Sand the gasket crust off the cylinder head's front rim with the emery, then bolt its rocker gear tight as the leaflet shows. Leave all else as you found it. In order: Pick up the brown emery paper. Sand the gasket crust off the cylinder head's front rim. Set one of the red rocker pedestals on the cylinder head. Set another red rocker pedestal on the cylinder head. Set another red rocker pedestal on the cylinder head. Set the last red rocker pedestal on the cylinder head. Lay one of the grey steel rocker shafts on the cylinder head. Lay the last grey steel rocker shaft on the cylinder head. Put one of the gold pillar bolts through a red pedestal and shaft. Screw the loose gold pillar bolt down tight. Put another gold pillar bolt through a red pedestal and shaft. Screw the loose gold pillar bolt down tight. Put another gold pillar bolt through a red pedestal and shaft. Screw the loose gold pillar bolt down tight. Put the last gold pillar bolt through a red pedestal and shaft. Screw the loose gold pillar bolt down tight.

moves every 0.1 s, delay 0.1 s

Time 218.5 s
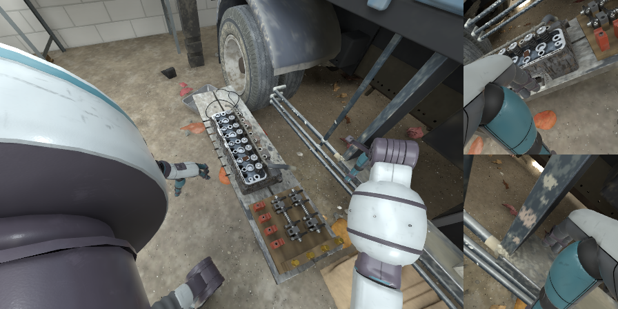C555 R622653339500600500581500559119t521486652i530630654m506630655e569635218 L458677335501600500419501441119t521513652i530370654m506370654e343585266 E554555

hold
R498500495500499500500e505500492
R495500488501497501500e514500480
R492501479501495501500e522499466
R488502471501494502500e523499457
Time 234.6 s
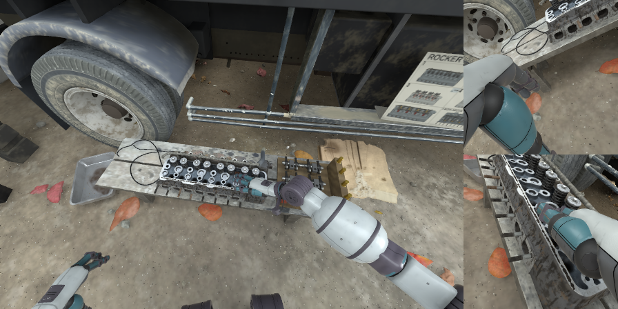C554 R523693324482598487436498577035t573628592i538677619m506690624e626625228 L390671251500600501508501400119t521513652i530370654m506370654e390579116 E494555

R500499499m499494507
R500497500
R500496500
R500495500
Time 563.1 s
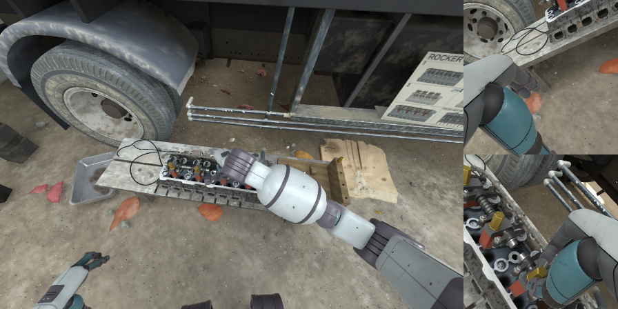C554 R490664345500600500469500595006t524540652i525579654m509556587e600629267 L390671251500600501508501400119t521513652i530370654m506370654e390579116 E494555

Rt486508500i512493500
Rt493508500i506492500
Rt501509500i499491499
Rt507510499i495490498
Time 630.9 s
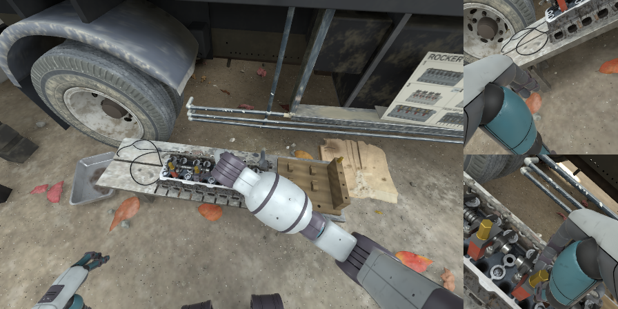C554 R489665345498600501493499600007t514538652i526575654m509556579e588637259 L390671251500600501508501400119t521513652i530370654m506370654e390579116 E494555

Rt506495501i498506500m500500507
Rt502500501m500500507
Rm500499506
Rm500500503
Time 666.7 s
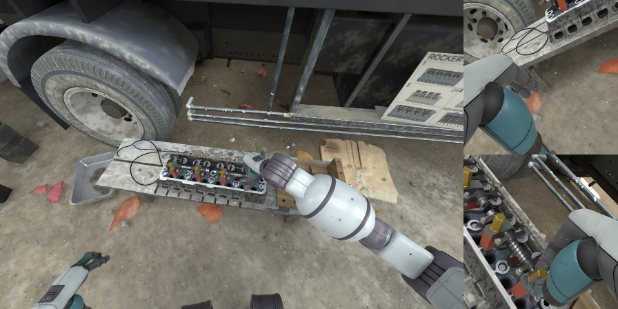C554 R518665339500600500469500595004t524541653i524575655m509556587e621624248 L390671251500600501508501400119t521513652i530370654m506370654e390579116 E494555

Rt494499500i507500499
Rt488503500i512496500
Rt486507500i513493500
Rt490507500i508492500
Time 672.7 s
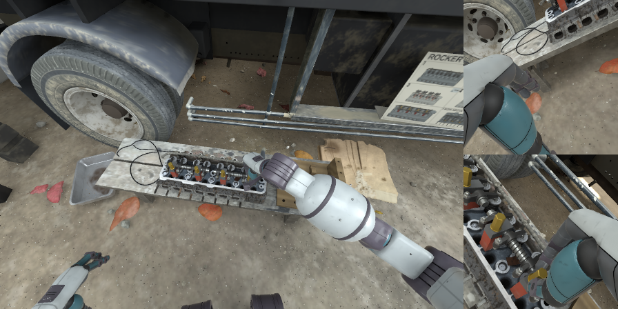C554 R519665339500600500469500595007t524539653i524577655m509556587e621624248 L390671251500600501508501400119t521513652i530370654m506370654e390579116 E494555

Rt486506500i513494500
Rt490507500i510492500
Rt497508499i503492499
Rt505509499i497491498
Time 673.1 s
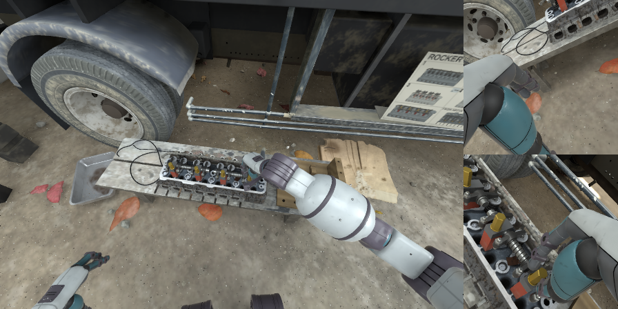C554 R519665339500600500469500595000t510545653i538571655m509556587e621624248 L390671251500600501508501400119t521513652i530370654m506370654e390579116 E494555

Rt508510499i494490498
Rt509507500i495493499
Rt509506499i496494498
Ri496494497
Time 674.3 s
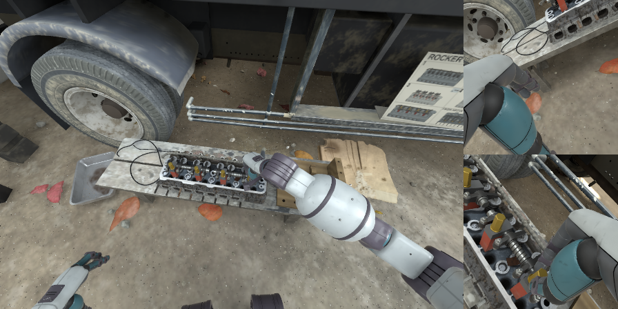C554 R518665339500600500469500595002t523543653i525574656m509556587e621624248 L390671251500600501508501400119t521513652i530370654m506370654e390579116 E494555

Rt501496499i499503499
Rt497497499i503501499
Rt491500500i509499499
Rt486504500i512495500
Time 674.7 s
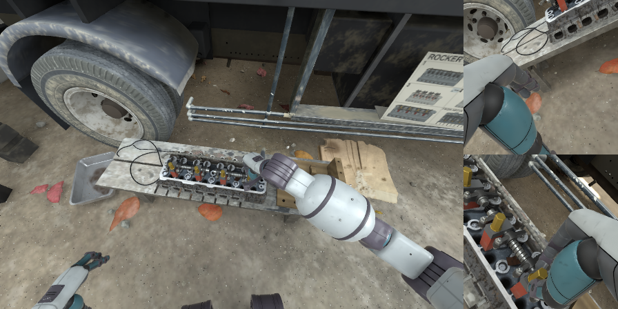C554 R518665339500600500469500595007t523539652i525577655m509556587e621624248 L390671251500600501508501400119t521513652i530370654m506370654e390579116 E494555

Rt487507500i512493500
Rt494508500i506492500
Rt502509500i499491499
Rt507510499i494490497
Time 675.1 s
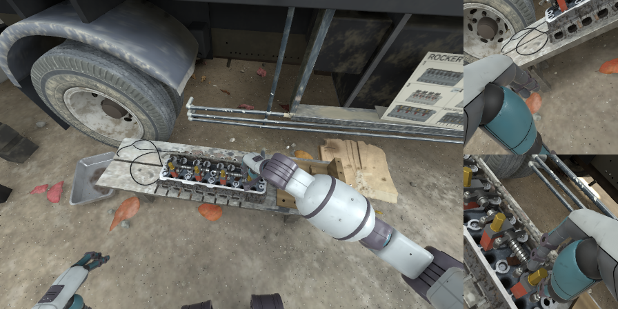C554 R518665339500600500469500595000t510545653i538569655m509556587e621624248 L390671251500600501508501400119t521513652i530370654m506370654e390579116 E494555

Rt510507500
Rt509506499i496494498
Ri497494498
Rt509506498i496494497
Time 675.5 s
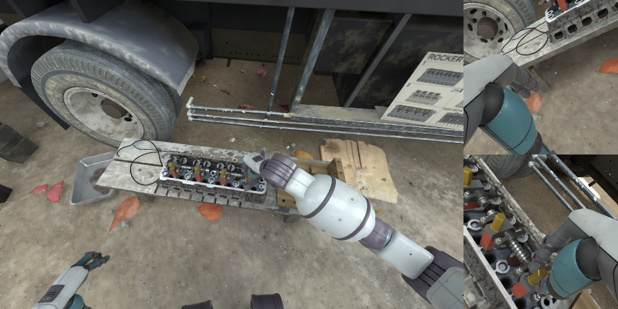C554 R518665339500600500469500595000t512546653i534568655m509556587e621624248 L390671251500600501508501400119t521513652i530370654m506370654e390579116 E494555

Rt510507498i495493497
Rt511507498i495493497
Rt511508497i495492497
Rt511509497i495491497
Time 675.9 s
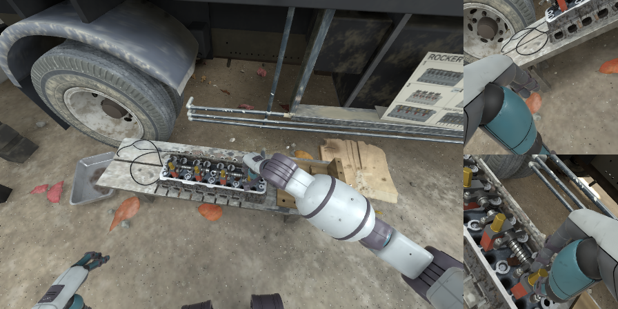C554 R518665339500600500469500595000t516544653i530572656m509556587e621624248 L390671251500600501508501400119t521513652i530370654m506370654e390579116 E494555

Rt510510497
Rt505500499i497499499
Rt503498499i499501499
Rt502496499i500503499
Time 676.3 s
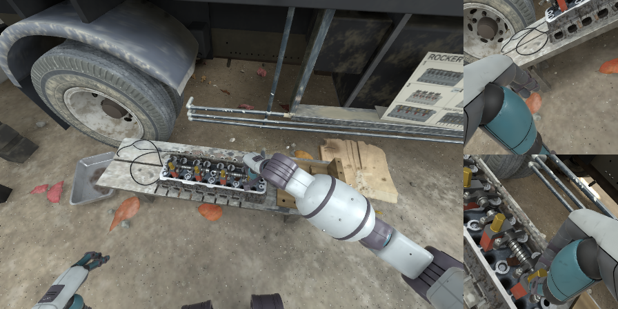C554 R518665339500600500469500595003t523542653i524575656m509556587e621624248 L390671251500600501508501400119t521513652i530370654m506370654e390579116 E494555

Rt499497500i501502499
Rt493499500i506500499
R500500500t488503500i512496500
Rt486506500i513493500
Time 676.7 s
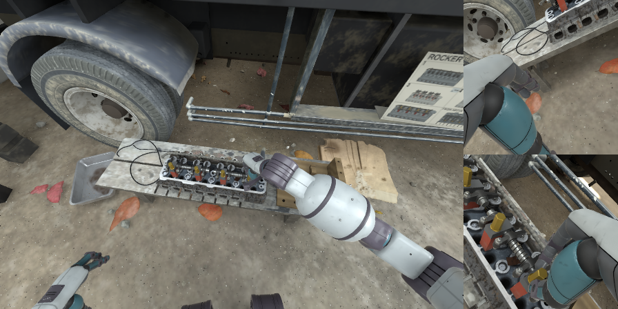C554 R518665339500600500469500595007t521539653i527577655m509556587e621624248 L390671251500600501508501400119t521513652i530370654m506370654e390579116 E494555

Rt491507500i509492500
Rt498508500i501492499
Rt506510499i496491498
Rt508510499i494490498
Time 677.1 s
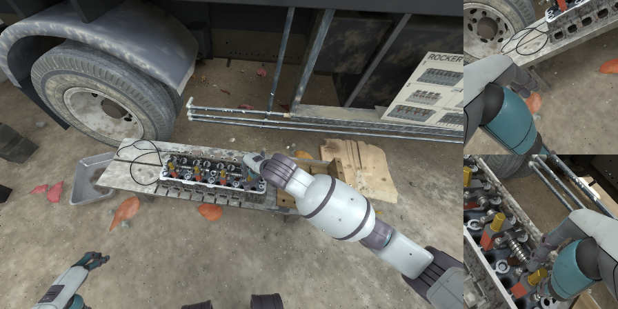C554 R519665339500600500469500595000t510546653i537568655m509556587e621624248 L390671251500600501508501400119t521513652i530370654m506370654e390579116 E494555

Rt509507499i496494498
Rt509506499i496494498
Rt510506498i496494497
Rt510506498i495494497
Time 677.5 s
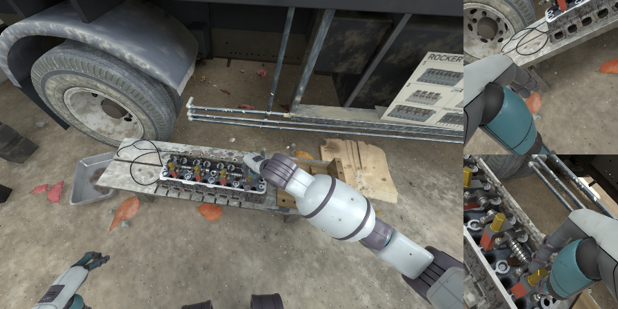C554 R518665339500600500469500595000t512546653i534568655m509556587e621624248 L390671251500600501508501400119t521513652i530370654m506370654e390579116 E494555

Rt511507498i495494497
Rt511508498i495493497
Rt511509497i495491497
Rt510509497
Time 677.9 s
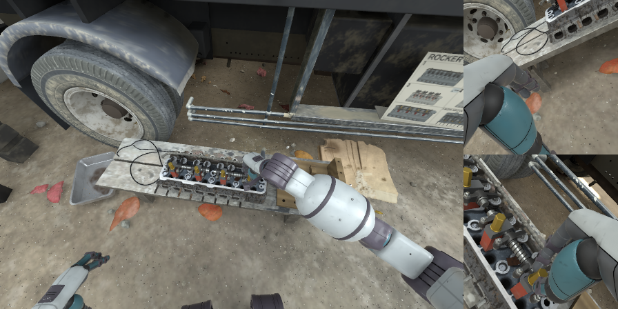C554 R518665339500600500469500595000t518543654i528573656m509556587e621624248 L390671251500600501508501400119t521513652i530370654m506370654e390579116 E494555

Rt509510497
Rt504499499i499499499
Rt502496499i499502499
Ri500503499
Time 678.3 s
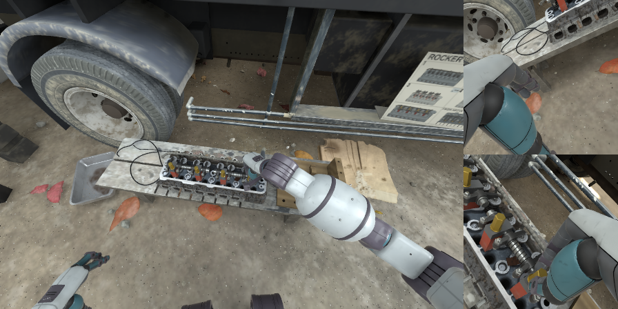C554 R518665340500600500469500595003t524542653i524575656m509556587e621624248 L390671251500600501508501400119t521513652i530370654m506370654e390579116 E494555

Rt496497500i504501499
Rt490501500i510498500
Rt486505500i513494500
Rt488507500i511493500
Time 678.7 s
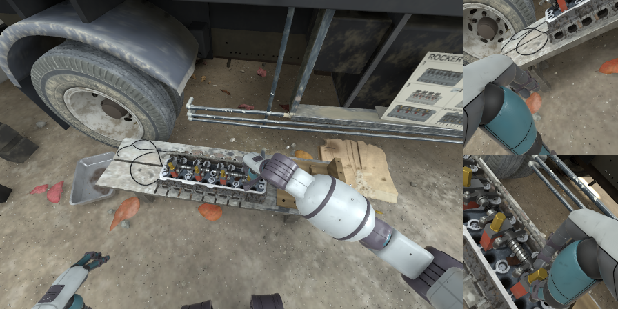C554 R519665339500600500469500595006t518539653i531576655m509556587e621624248 L390671251500600501508501400119t521513652i530370654m506370654e390579116 E494555

Rt495508500i504492499
Rt503509499i498491498
Rt508510499i495490498
Rt509507499i495493498
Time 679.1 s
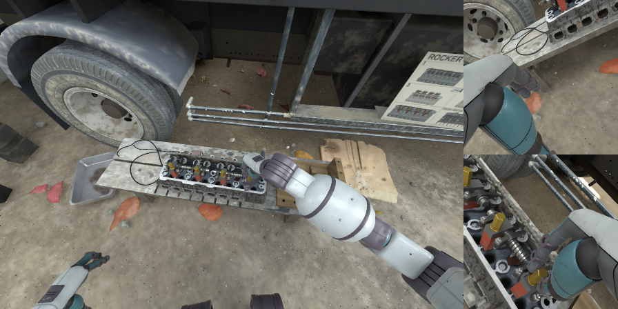C554 R519665339500600500469500595000t511547653i537567654m509556587e621624248 L390671251500600501508501400119t521513652i530370654m506370654e390579116 E494555

Rt509506499i496494498
Rt509506499i496495498
Rt510507498i496494497
Rt510507498i495494497
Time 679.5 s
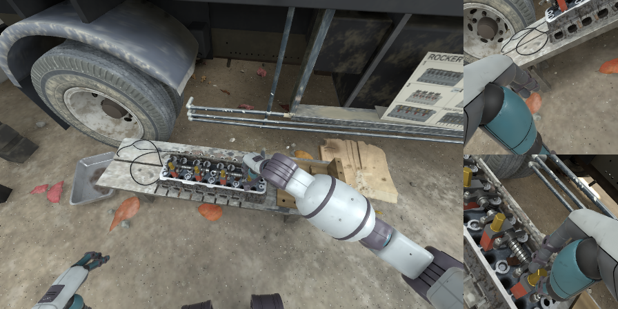C554 R518665339500600500469500595000t513545653i534569655m509556587e621624248 L390671251500600501508501400119t521513652i530370654m506370654e390579116 E494555

Rt511507498i495493497
Rt511508497i494492497
Rt511509497
Rt510510497i497490497
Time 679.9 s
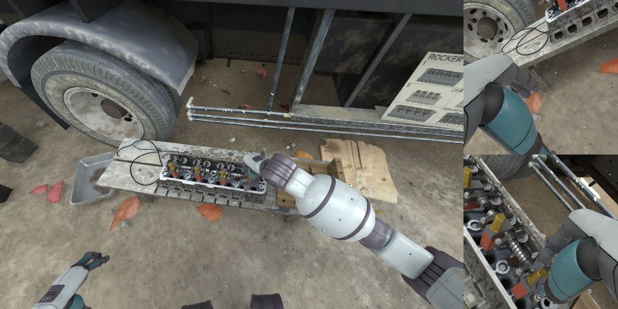C554 R518665339499600500469500595001t519543653i527573656m509556587e621624248 L390671251500600501508501400119t521513652i530370654m506370654e390579116 E494555

Rt505500499i498499499
Rt503498499i498502499
Rt501496499i499503499
Rt498497500i502502499
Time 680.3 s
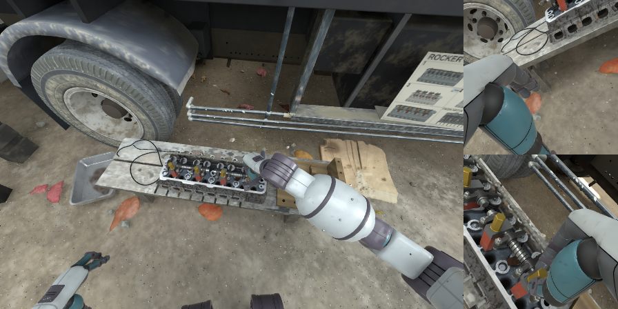C554 R518665339500600500469500595004t524541653i524576655m509556587e621624248 L390671251500600501508501400119t521513652i530370654m506370654e390579116 E494555

Rt492499501i508499500
R500500500t487504500i512496500
Rt487507500i513493500
Rt492508499i507492499
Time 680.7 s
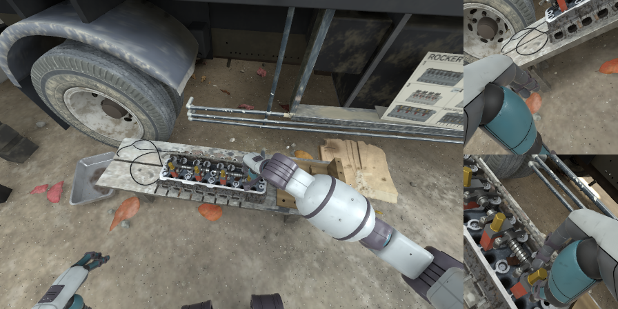C554 R519665339500600500469500595004t515541653i533575655m509556587e621624248 L390671251500600501508501400119t521513652i530370654m506370654e390579116 E494555

Rt500508500i500492499
Rt506510499i495490498
Rt509510499i495490498
Rt509506499i496494498
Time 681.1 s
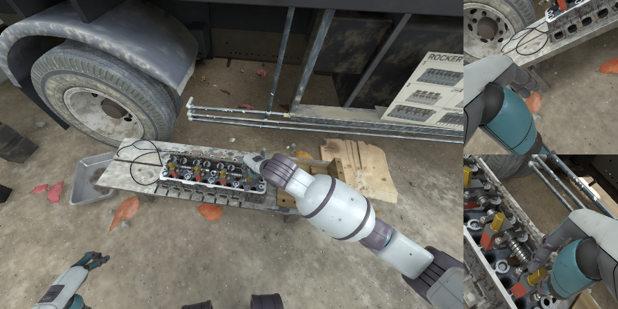C554 R519665339500600500469500595000t511547653i536567655m509556587e621624248 L390671251500600501508501400119t521513652i530370654m506370654e390579116 E494555

Rt509506499
Rt510506498i496495497
Rt510506498i495494497
Rt511507498i494493497
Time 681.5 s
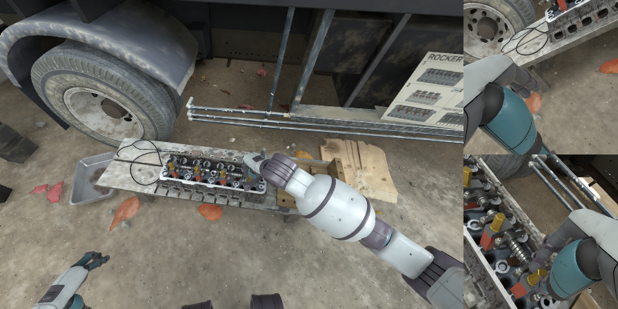C554 R519665339500600500469500595000t513546653i534569655m509556587e621624248 L390671251500600501508501400119t521513652i530370654m506370654e390579116 E494555

Rt511507498i494492497
Rt511508497i495491497
Rt511510497
hold
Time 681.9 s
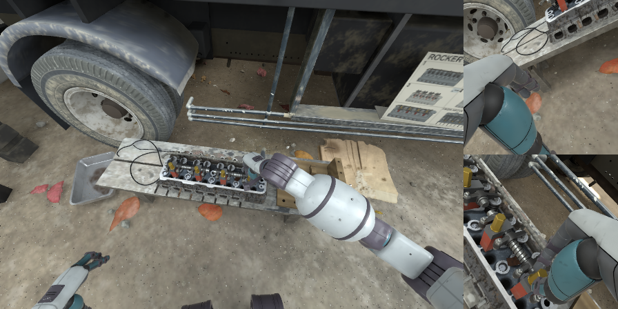C554 R518665340499600500469500595002t520542653i526573656m509556587e621624248 L390671251500600501508501400119t521513652i530370654m506370654e390579116 E494555

Rt504499499i499500499
Rt502496499i499503499
Rt500496499i500503499
Rt494498500i505501499
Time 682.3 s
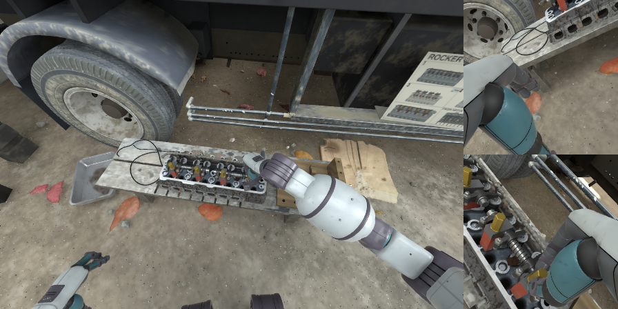C554 R518665339500600500469500595005t525540653i524576655m509556587e621624248 L390671251500600501508501400119t521513652i530370654m506370654e390579116 E494555

Rt489502500i511497500
Rt486506500i513494500
Rt490508500i510492500
Rt497508500i503492499
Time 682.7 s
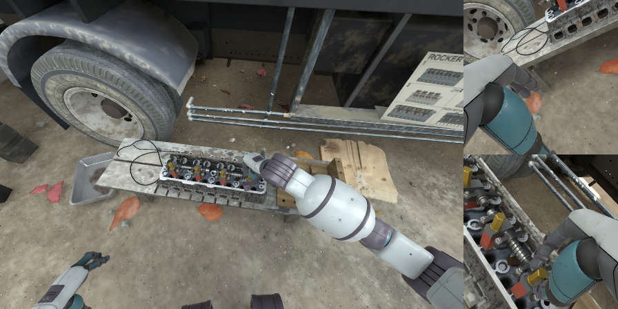C554 R519665339500600500469500595002t512542653i536573655m509556587e621624248 L390671251500600501508501400119t521513652i530370654m506370654e390579116 E494555

Rt504509499i497491498
Rt508510499i494490498
Rt509507499i495494498
Rt509506499i496494498
